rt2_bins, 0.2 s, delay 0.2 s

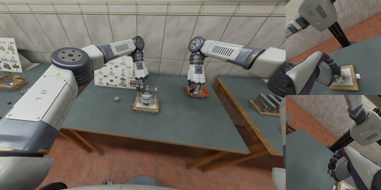R 528 -247 191, -1 0 -100, -100 5 1, 22, tips 16 26 124, 24 63 125, 6 63 125, -10 43 56, -22 42 51. L 572 54 178, 0 0 -100, 96 29 0, 23, tips 14 -26 125, 24 -65 125, 6 -63 125, -10 -43 56, -22 -42 50. Base. Head 3 45. Camera 132 2 541, 71 4 -70, 6 -100 0

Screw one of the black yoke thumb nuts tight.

0 128 128 128 128 128 128 238 128 128 128 128 128 128 128 128 128 128 128 128 128 128 128 128 128 128 128 127 212 165 128 129 127 128 128 128 128 127 128 128 129 131 127 129 131 128 128 128 128 128
